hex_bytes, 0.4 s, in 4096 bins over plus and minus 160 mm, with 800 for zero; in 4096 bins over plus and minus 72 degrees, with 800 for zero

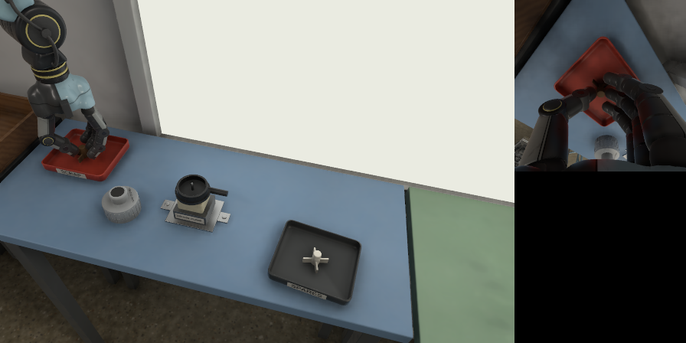R -372 565 615, 0 100 0, 85 0 53, 13, tips 0 -18 175, 30 14 177, 0 19 178, -30 15 177. Camera 605, 3 72 70, 100 -5 0

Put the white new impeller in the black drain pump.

7FF804803800800800D428007B080080086B800800850803800851800
